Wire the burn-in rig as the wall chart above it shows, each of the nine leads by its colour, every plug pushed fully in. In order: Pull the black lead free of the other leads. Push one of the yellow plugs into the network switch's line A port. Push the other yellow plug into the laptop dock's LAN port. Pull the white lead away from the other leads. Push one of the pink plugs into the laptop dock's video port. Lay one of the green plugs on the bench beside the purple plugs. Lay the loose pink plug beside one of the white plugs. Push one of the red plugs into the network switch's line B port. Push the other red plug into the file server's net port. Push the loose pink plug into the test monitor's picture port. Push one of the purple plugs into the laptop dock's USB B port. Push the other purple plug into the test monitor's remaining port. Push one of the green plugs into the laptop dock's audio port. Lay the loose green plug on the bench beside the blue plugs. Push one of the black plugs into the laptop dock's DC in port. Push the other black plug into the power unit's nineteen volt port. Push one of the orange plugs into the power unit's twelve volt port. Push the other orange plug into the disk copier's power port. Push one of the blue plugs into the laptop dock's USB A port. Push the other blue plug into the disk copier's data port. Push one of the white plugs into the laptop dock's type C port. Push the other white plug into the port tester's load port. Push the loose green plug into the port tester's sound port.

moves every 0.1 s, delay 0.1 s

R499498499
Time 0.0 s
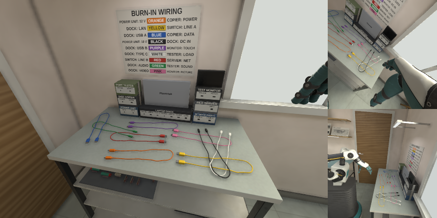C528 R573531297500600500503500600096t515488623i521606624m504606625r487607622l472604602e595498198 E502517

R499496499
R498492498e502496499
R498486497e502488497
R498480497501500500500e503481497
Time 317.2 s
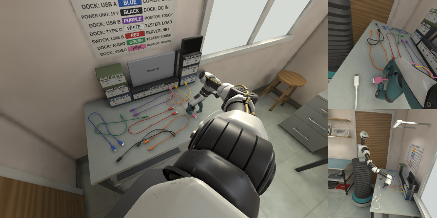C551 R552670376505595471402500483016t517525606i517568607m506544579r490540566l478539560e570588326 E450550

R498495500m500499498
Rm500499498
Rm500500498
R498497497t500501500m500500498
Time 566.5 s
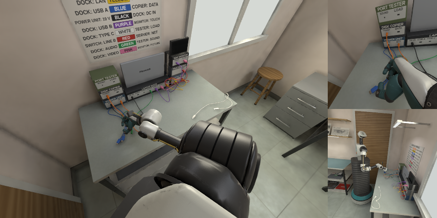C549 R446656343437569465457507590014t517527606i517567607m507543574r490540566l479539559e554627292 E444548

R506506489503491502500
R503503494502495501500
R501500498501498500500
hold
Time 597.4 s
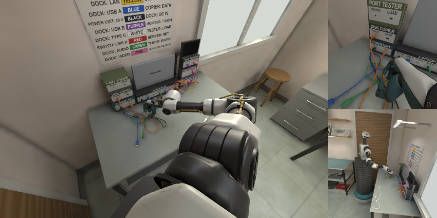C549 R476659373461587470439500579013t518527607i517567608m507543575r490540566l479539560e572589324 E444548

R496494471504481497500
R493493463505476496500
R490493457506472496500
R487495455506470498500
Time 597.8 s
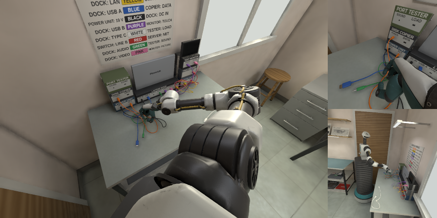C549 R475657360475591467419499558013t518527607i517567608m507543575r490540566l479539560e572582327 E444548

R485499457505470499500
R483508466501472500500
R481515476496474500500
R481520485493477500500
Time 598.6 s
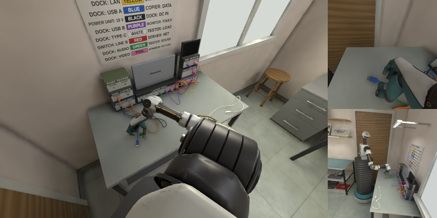C549 R465668341502588452400500495013t518527607i517567608m507543575r490540566l479539560e550615316 E444548

hold
hold
hold
hold
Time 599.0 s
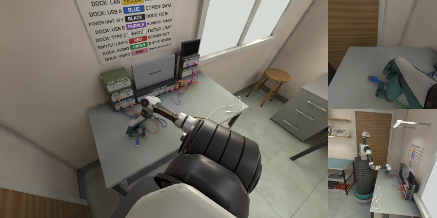C549 R464669340504587450400500491013t518527607i517567608m507543575r490540566l479539560e545618316 E444548

R501505489
R502510481
R502512483
R500511491
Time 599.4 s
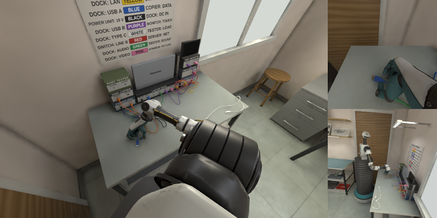C549 R465673336504587451400500492013t518527607i517567608m507543575r490540566l479539560e546619313 E444548

R500509497
R500505499
R499502500
hold
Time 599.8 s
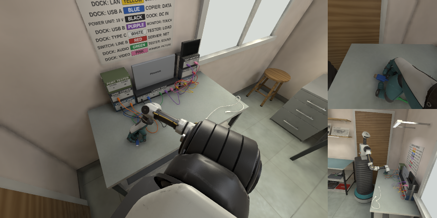C549 R465676334504587451400500492013t518527607i517567608m507543575r490540566l479539560e546621311 E444548

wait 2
Rt500505500i501495500
R500499499
Ri501495500
Rt500502500i500495500
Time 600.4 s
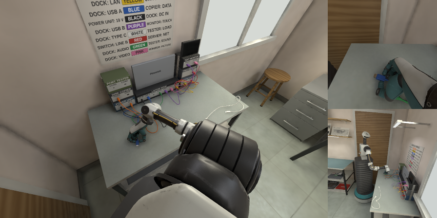C549 R465676335504587451400500492008t518531607i518563608m507543575r490540566l479539560e545621310 E444548

Ri500497500
Rt500501498i500496498m500500499
Rt501509494i502489493m500500497r500500497l500500498
Rt502517490i504483489l501500497
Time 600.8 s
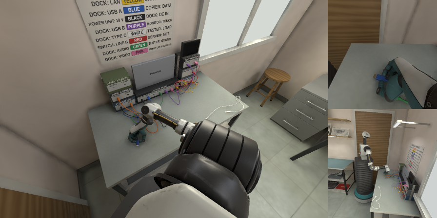C549 R465676335504587451400500492005t517531606i518560608m507543574r490540566l479539559e545621310 E444548

Rt502519490i504482488m500500497r500500497
Rt502521488i504480487m500500497r500500497l501501497
R499497499m500500497r500500497
R499496499m500500497r500500497l500500498
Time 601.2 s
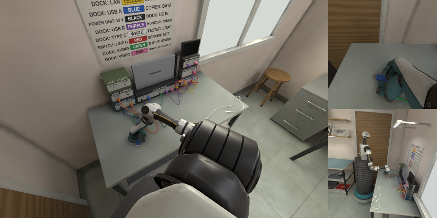C549 R465676335504587451400500492004t518532606i519560608m507543570r490540562l479540556e545621310 E444548

R500493499m500500497r500500497l500500498
R500491499
R500492499i504479486m500500497r500501497l500501498
R500495499
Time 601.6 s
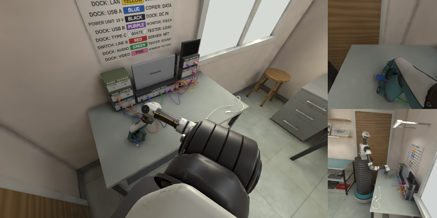C549 R465674334504587451400500492004t518533606i519560608m507543566r490540559l479540553e546620311 E444548

hold
Rm500501498r500501499l500501499
hold
R499495500500501499500
R499488501501504498500m500501499r499501499
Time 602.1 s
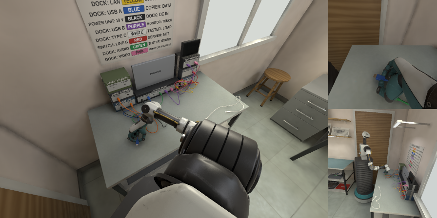C549 R465673334504587451400500492005t518533607i518560608m507544563r490542556l478542551e547620312 E444548

R499477503501509496500
R498466504501514495500
R497458506502518494500
R496454509502522493500
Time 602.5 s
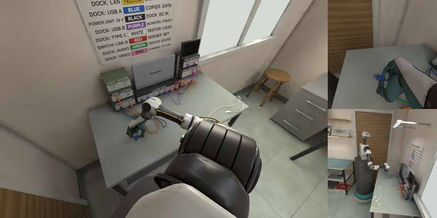C549 R464663336502587451400506507005t518533607i518560608m507545562r490542556l478542551e552615314 E444548

R495458513502525493500
R494466515502526494500
R494474517502527495500
R494480519502527496500
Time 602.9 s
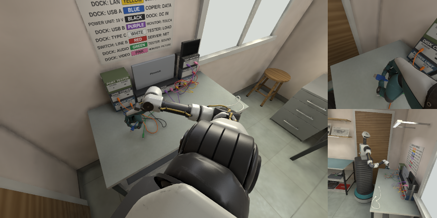C549 R462647343494589456410515542005t518533607i518560609m507545562r490542556l478542551e561604322 E444548

R494485520502527497500
R495488520503527499500
R495491520503526500500
R496494520503527500500
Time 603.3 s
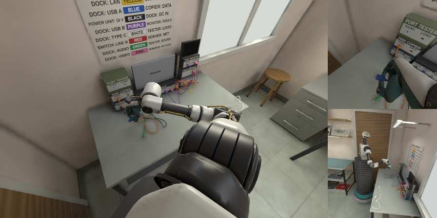C549 R460641352480591464434515574005t518533607i518560609m507545562r490542556l478542551e561604321 E444548

R496495521503527500500
R496496520503527501500
R496498520503527502500
R496499520503527502500
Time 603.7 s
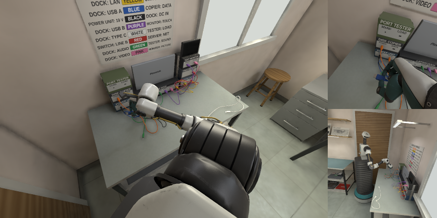C549 R458639361467592478467511594005t518533607i518560609m507545562r490542556l478542551e553615315 E444548

R496499521503527501500
R496500521504526501500
R495501521504527501500
R495502520503527501500
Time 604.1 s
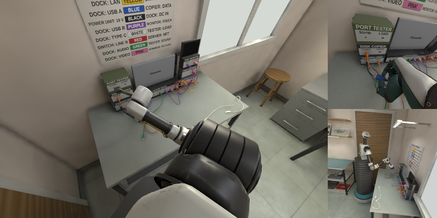C549 R457639372459591497506506600005t518533607i518560609m507545562r490542556l478542551e538626306 E444548

R494502520503526501500
R493503521504527501500
R492504521504527501500
R492505521504527500500
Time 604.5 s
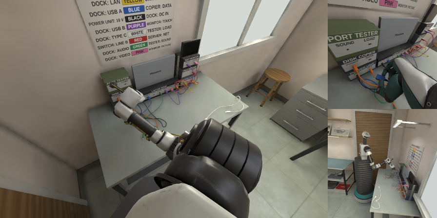C549 R454640382460590518543502590005t518533607i518560609m507545562r490542556l478542551e520630301 E444548

R491507522504527500500
R490508521504526500500
R490509519504523500500
R491509516504519501500
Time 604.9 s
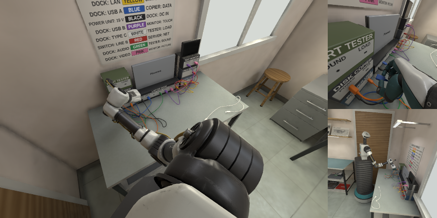C549 R451644392470588536574498567005t518533607i518560609m507545562r490542556l478542551e502627301 E444548

R493507511503514501500
R496504507502510500500
R498501503502506500500
hold
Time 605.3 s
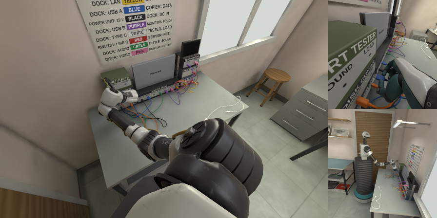C549 R449647397477587545586496551005t518533607i518560609m507545562r490542556l478542551e492621304 E444548

hold
R500498498500500500500
hold
R499498500t501520488i505479484r500501500
R499499502499500500500
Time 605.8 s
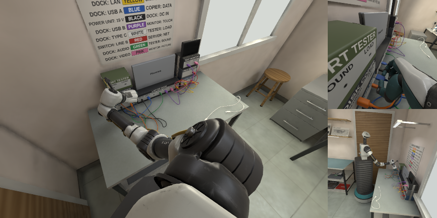C549 R449647397478586545586496550005t518533607i518560608m507545562r490542556l478542551e491621304 E444548

R498499504
R498498503
R498497503
R498498503
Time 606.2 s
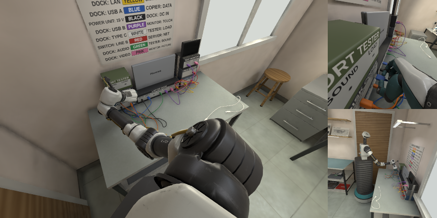C549 R448647399478587545586496551005t518533607i518560608m507545562r490543556l478542551e490620305 E444548

R499498502
R499498501
hold
hold
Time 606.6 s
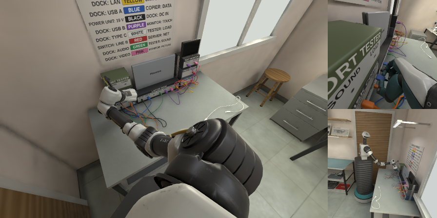C549 R447647400478587545586496550005t518533607i518560608m507545562r490543556l478542551e489619307 E444548

hold
R498498502
R497497505
R495496507500500500500
R494496508
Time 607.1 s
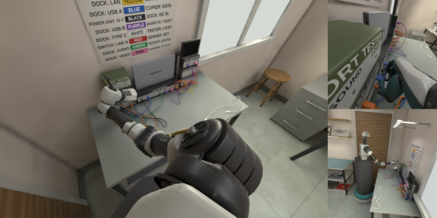C549 R447648401478587544586496550005t516533606i518560608m507545562r490543556l478542551e488618307 E444548

R493497509
R492497509
R493497508
Rt507519490i505478484
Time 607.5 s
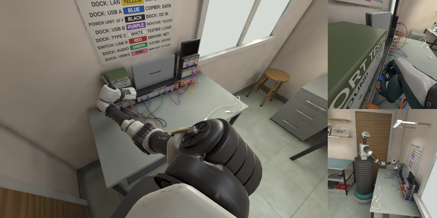C549 R446647404478587544587496550005t512534606i518561609m507545562r490543556l478542551e486616309 E444548

hold
hold
hold
hold
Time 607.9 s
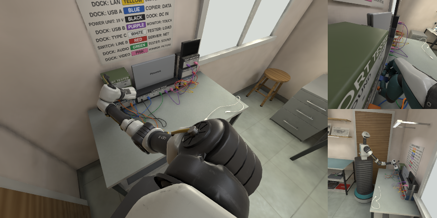C549 R446647404478587544586496550005t513533606i518560608m507545562r490543556l478542551e486615310 E444548

hold
hold
R496498502500500500500
hold
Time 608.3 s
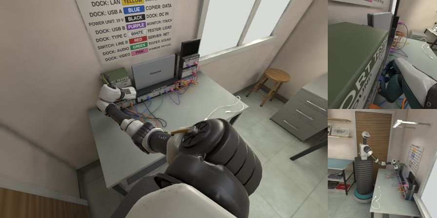C549 R445647404478587544586496550005t514533606i518560608m507545562r490543556l478542551e486615310 E444548

hold
Rt507520489i505479485
Rt507519490i505480486
R499498500t503509496i502489495
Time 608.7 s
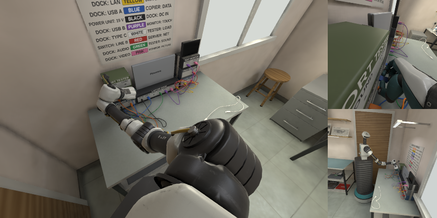C549 R445647404478587544587496550005t514533606i518560608m507545562r490543556l478542551e485615310 E444548

R502498498500500500500t499500500i501500500
R503499497t499498500i500502500
Rt499496501i500503500
R504500494
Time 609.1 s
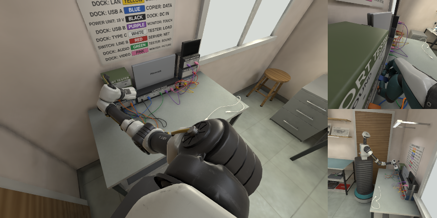C549 R446647403478587544587496550007t515531607i518561608m507545562r490543556l478542551e487616309 E444548

R506501489t499499499
R506502486t500501499i499502500m500499502r500499501l500499501
R505502487t501501499m500499505r500498503l501498502
R503501491t503501500m500498507r500497504l501498503
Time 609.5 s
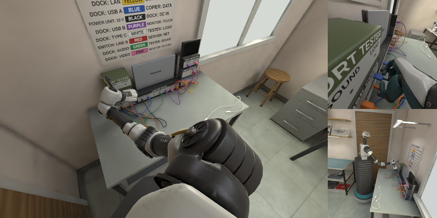C549 R448649400478587544587496550010t514530606i518564608m507545564r490542557l478541552e489619306 E444548

Rm500499507r500499506l501499505
Rt502500500m500500506
Rt501505500i501495500m500500505r500500505l500500505
hold
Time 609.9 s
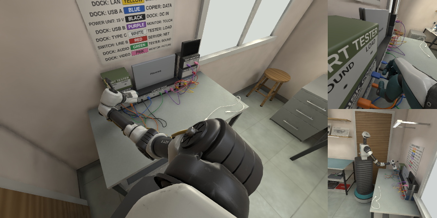C549 R449649398478587544587496550009t517530606i517564608m507543572r490541563l479539557e490620305 E444548

Ri501494500
Ri500494500r500500501
Rt500501500i500495500
Rt500501500i501494500
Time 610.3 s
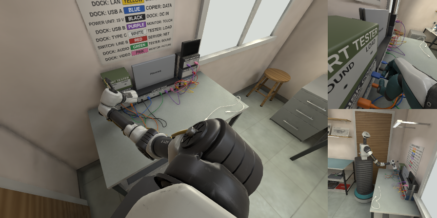C549 R449649398478587544587496550000t517535607i518557608m507543574r490540566l478539560e490620305 E444548

Rt500502500i501494499
Rt500503500i500499499
Rt500499500i500498499
Rt501508495i502490494m500500498r500500499l501500498
Rt502516490i504483489m500500497r500500497
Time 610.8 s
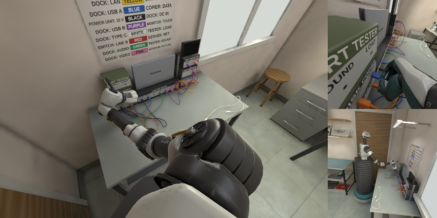C549 R449649398478587544587496550000t517536607i519554609m507543574r490540566l478539560e490620305 E444548

Rt503521486i505480484m500500497l501500497
Ri505481485m500500497r500500497
Rm500500497r500500497l500500498
Rt502519488m500500497r500500497l500500498
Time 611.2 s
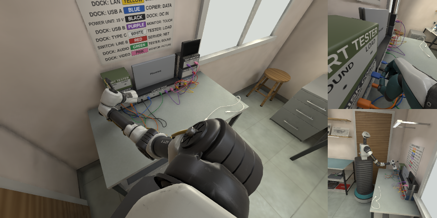C549 R449649398478587544587496550000t518538605i519551607m507543571r490540563l479539557e490620305 E444548

R501497499m500500497r500500497l500500498
R501497500m500500497r500501497l501501498
R500497502m500500497l500501498
R498497504m500500497r500501498l500501498
